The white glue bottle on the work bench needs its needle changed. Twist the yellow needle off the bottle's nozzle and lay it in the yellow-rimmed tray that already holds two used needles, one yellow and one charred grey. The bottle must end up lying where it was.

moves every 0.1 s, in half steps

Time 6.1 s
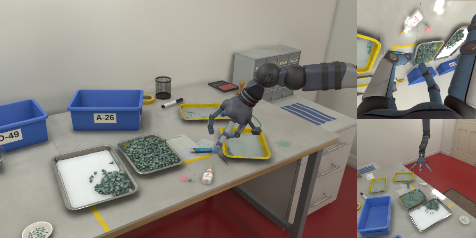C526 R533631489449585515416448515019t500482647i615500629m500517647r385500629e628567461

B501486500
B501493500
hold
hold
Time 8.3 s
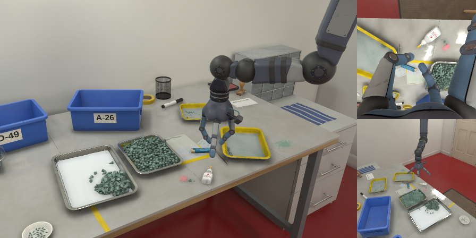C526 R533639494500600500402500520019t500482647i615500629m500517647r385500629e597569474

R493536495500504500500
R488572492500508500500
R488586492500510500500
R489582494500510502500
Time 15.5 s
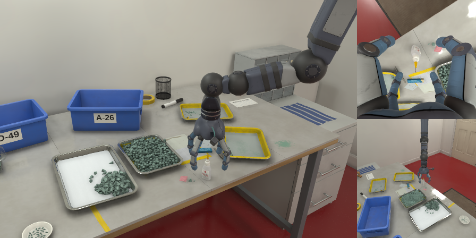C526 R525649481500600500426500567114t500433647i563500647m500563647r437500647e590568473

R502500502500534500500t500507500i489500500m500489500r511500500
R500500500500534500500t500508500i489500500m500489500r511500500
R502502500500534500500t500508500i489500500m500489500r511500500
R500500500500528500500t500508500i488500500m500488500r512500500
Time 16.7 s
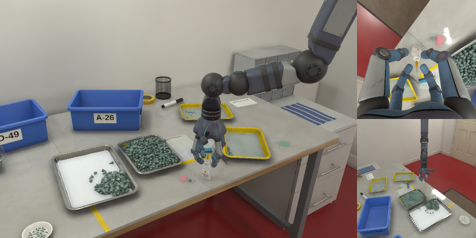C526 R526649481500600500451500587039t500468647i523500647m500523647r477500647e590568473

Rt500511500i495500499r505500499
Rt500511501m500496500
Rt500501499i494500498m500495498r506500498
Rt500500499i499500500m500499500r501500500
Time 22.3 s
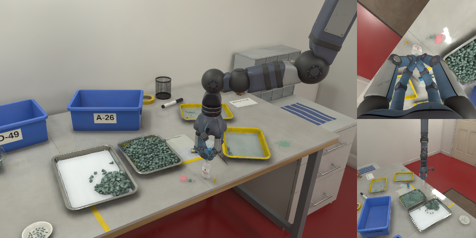C526 R526645482500600500451500587003t500489646i509500646m499508645r491499646e591568473

R500474500t500501500i502499501m500501501r499501500
R500472500t500504500i502500500m501498501
R500476500t500505500
R500486500t500505500m500496500r500501500
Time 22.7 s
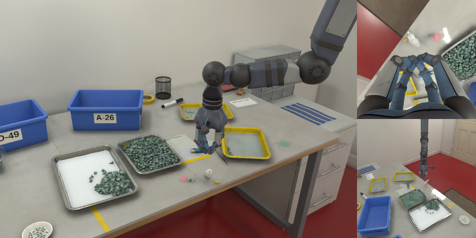C526 R526640482499600500451500587002t500491647i512500646m500509647r489500647e592569472

hold
Rt500502498i496500499m500496498r503500499
Rt500502498r504500499
hold
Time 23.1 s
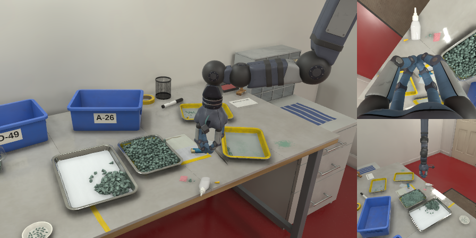C526 R526640482500600500451500587000t500492647i511500647m500508647r489500647e592569472

hold
Rt500503499
hold
Rt500493503i510500504m500506502r491500503
Rt500472507i537500507m500526507r456500508
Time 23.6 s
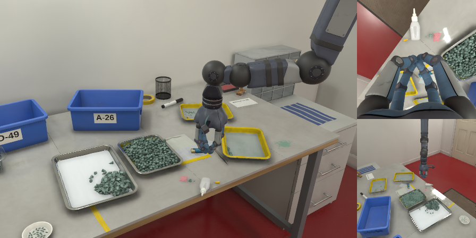C526 R526640482500600500451500587006t500489648i515500649m500510648r486500648e592569472

Rt500448506i577500498m500554506r425500499
Rt500438500i584500487m500568499r415500485
Rt500452494i565500480r438500480
Rt500473494m500530493r467500484
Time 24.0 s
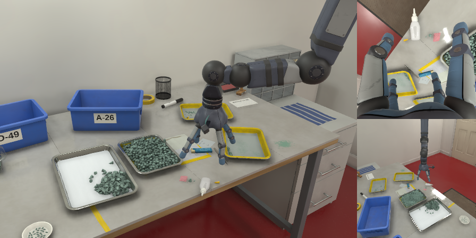C526 R526640482500600500451500587136t500423650i601500640m500576651r399500640e592569472

Rt500486495i514500490m500515495r487500491
Ri508500494r493500495
Rt500500498i511500491m500503498r492500493
R504512497500506500500t500511499m500497499
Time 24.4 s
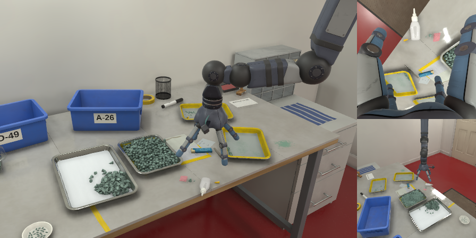C526 R526640482500600500451500587150t500416647i611500633m500584647r388500632e592569472

R509524492500516500500t500514500m500493500
R514530489498520502500t500512500m500490500
R512530490498520502500t500507500m500489500
R515530491498520502500t500505500m500490500
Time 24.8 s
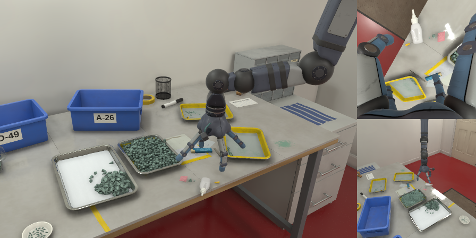C526 R529645480499600500463500593128t500430647i613500630m500574647r386500629e594569472

R510530490500520502500t500504500m500490500
R513530492500520502500t500504500m500490500
R511530492498518502500t500505500m500490500
R513530492498518502500t500506500m500490500
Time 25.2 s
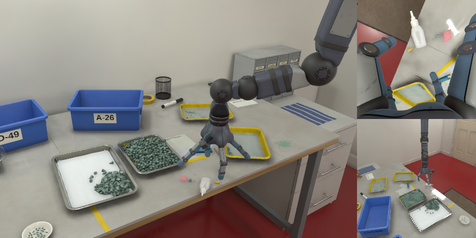C526 R531653478497600499478500598108t500436647i614500630m500561647r386500629e596569472

R513530492500520502500t500507500m500489500
R512530490500520502500t500507500m500489500
R512530490498520502500t500507500m500489500
R513530492499520504500t500507500m500489497
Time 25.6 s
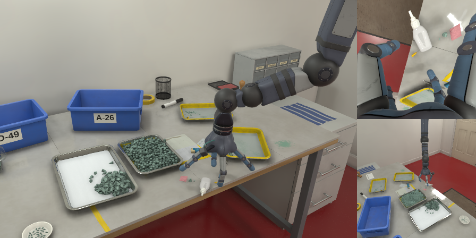C526 R534659476496600500493500600087t500445647i614500630m500548647r386500629e597570471

R511528492501518504500t500507500m500488493
R507518495500512502500t500508500m500488490
R502506498t500509498m500489488
Rt500510494m500490492
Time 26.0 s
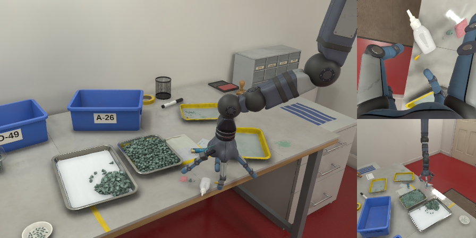C526 R535662475494600500501500600062t500455646i614500630m500533635r386500629e598570471

Rt500511490m500490495
Rt500511488m500490498
Rt500511491m500489499
Rt500509495m500495500
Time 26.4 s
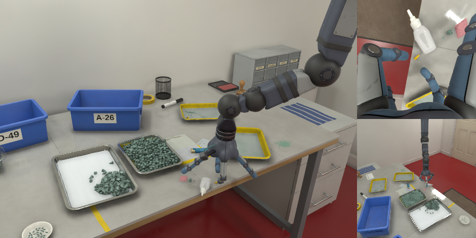C526 R535662475494600500501500600036t500469633i614500630m500522632r386500629e598570471

Rt500507498m500495500
Rt500505500m500496500
Rt500505500m500496500
Rt500504500
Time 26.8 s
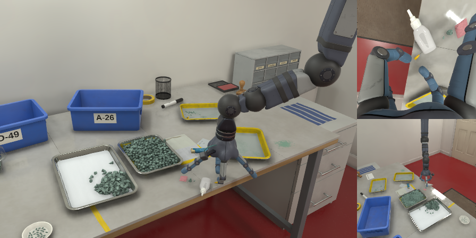C526 R535662475494600500501500600025t500476633i614500630m500517633r386500629e598570471

Rt500506500
hold
Rt500504500
Rt500500499i501500499m500497499
Rt500499500m500499500
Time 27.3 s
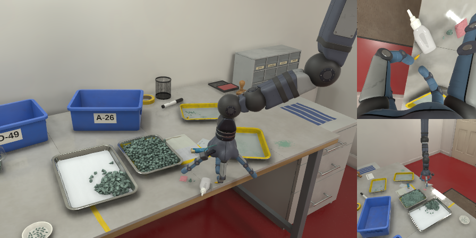C526 R535662475494600500501500600018t500481632i613500630m500516632r386500629e598570471

Rt500501500
Rt500503499i500500499m500497498r502500502
Rt500506497i497500503m500493495r506500505
R500512500t500501501i503500497m500501501r499500500
R502526502i504500496
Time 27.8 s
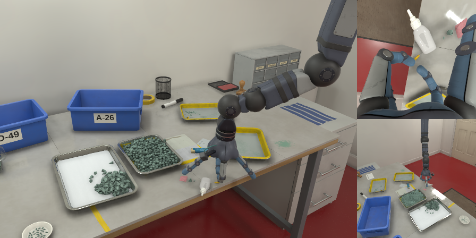C526 R535663475494600500501500600011t500485631i610500633m500512629r388500632e598570471

R500530502t500498502i504500496m500505503
R500524502
R498516500
R500512500
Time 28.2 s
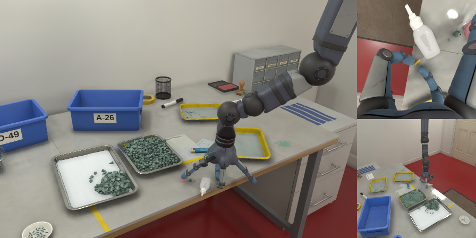C526 R535669475495600500501500600017t500483633i615500629m500516632r385500629e594569471

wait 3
R500502500
Rt500502500m500499500
Rt500505500m500495500
hold
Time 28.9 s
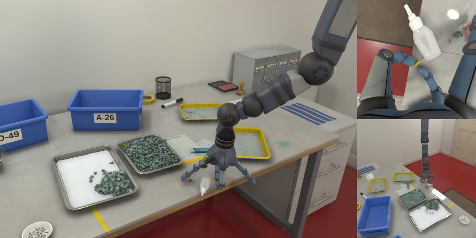C526 R535669475494600500501500600013t500485632i615500629m500515632r385500629e594569471

Rt500504501
Rt500504501m500496501
Rt500504501m500496501
Rt500504500m500495500
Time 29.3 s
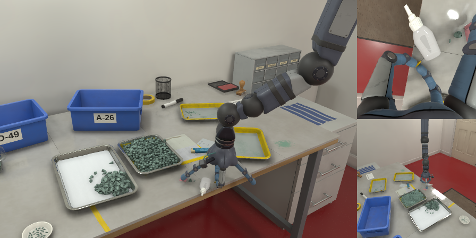C526 R535669475494600500501500600003t500491632i615500629m500510633r385500629e594569471

Rt500500499m500499500
Rt500502498i497500503m500497497r503500503
Ri495500504m500497497r506500505
R502502500i494500505m500496498
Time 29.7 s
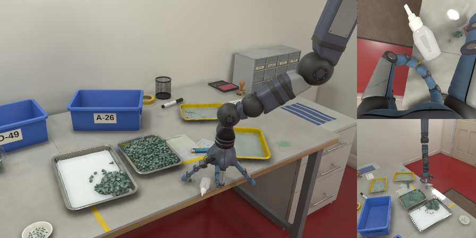C526 R535669475494600500501500600001t500492632i612500632m500509632r389500632e594569471

Ri494500505r506500505
Ri494500505r506500505
Ri494500505r507500505
Ri493500505r505500503
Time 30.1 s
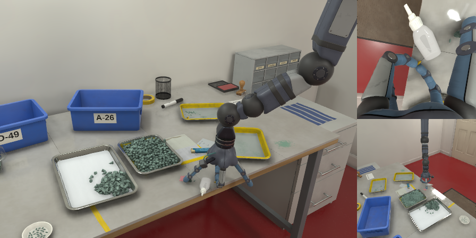C526 R535669475494600500501500600001t500492632i605500637m500509632r396500638e594569471

Ri496500503
R503498504i498500501r503500502
R503496506r504500502
R504494509
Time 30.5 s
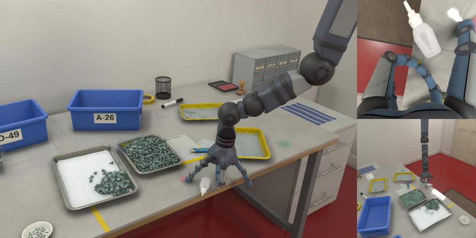C526 R536669476494600500501500600001t500492632i602500639m500508632r400500640e595569471

R502490512t500503499i498500501
R503486514i497500502
R502482512
R504476511m500496497
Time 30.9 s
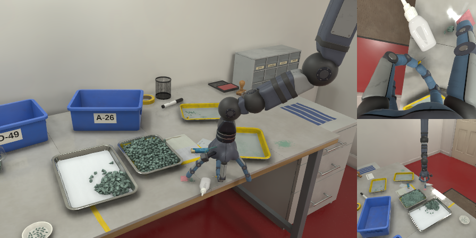C526 R536666478494600500501500600000t500492632i600500640m500509633r402500641e597570472

R504468511
R504460513
R502460512
R501474506
